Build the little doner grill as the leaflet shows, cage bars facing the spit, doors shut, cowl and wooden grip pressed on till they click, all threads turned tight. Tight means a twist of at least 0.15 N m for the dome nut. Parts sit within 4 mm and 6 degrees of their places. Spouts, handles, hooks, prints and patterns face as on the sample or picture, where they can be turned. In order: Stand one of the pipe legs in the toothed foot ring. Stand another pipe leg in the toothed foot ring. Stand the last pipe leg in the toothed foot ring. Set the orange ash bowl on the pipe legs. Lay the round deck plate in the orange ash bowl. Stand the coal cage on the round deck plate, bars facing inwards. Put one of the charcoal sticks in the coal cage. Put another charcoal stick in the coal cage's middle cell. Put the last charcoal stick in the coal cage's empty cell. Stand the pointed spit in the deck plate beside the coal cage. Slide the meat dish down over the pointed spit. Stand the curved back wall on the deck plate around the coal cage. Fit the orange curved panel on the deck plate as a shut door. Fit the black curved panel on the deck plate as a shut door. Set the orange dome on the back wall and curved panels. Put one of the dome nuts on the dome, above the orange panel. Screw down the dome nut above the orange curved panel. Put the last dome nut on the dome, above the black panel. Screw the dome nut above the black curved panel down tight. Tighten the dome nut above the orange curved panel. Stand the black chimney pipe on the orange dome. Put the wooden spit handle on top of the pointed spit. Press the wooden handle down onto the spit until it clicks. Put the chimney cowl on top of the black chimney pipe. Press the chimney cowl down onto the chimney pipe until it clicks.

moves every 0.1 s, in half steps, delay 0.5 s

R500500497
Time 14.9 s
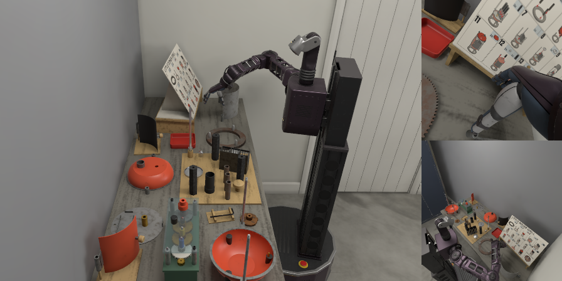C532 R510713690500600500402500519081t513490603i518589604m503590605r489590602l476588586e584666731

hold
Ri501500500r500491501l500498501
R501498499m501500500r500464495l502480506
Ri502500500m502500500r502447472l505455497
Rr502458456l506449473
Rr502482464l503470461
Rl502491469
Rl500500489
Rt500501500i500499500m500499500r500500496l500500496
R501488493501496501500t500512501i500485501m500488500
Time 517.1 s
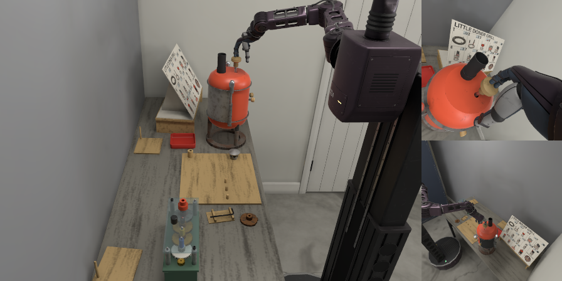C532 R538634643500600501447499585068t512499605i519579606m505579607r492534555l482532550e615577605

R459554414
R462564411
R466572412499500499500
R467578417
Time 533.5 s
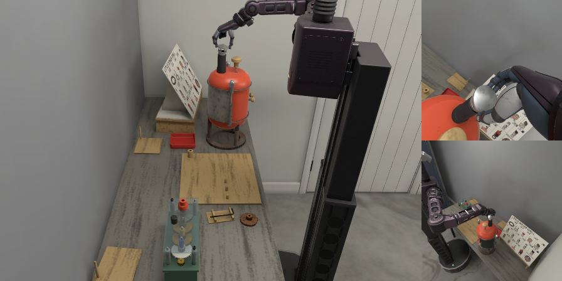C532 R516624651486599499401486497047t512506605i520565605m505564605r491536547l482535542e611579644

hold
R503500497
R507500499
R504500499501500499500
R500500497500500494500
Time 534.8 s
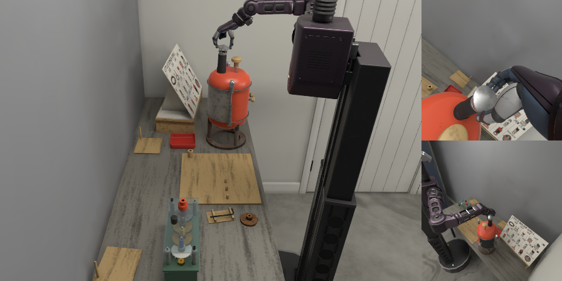C532 R516624651491600499400491497047t512505605i520565605m505564605r491536547l482535542e609579644

R497504497501500496500
hold
hold
hold
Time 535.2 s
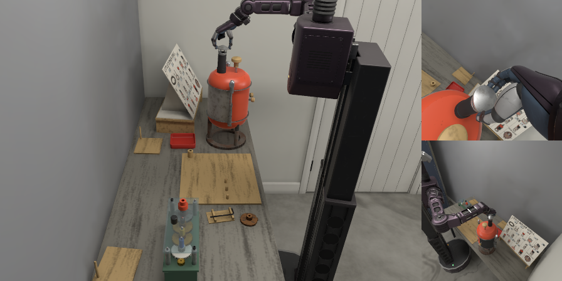C532 R516625651497600500400497497047t512505605i520565605m505564605r491536547l482535542e606580645

hold
Rt501517499i500492500m500492498
Rt501507500i500497500m500497499
Rt500499500i500501500m500501500
Rt500497500i499503500m500503500
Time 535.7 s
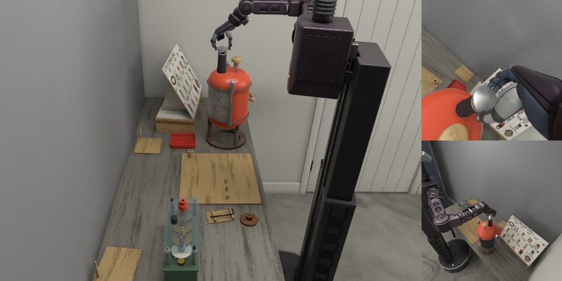C532 R515626651500600500400500497047t512505605i520565605m505564605r491536547l482535542e604581646

Rt500496500i499504500m500504500
R499498496t500490500i500513500m500515500r500499503l500499502
Rt500494500i500511500m500512500l500499504
Rt500500499r500499506l500499503
R500498497r500499503l501499505
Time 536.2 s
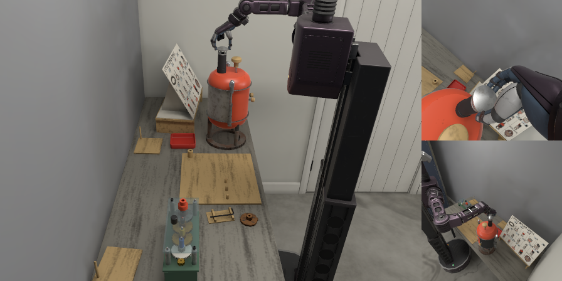C532 R515626651500600500400500497049t513504605i521566606m505565605r491536547l482535542e604581646

Rr500500502
Rr500500502
hold
R500498497r500500502l500500501
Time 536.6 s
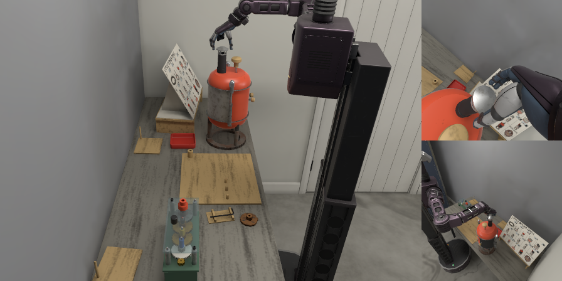C532 R515626651500600500400500497069t512496605i520578606m505578605r491535549l481534544e604581646

R500484497
R500470497r500500501
R514468497
R528478497
R542488497
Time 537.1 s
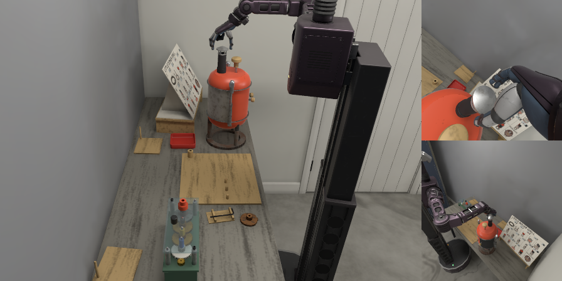C532 R515626651500600500400500497068t513499604i520580606m505579605r491534554l482533549e604581646

R547496498
R538504498
R523508497
R507514496499500499500
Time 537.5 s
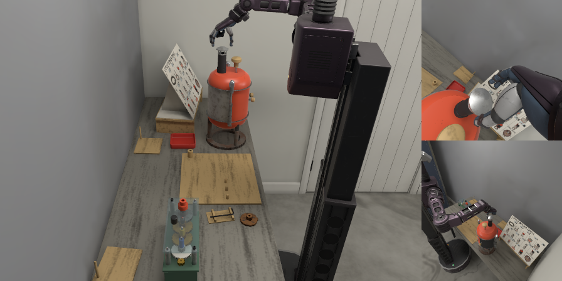C532 R516621651500600500400500497068t513499604i520580606m505579605r491534555l482533550e605580645

R500514497
R497512497
R499514499
R499516499
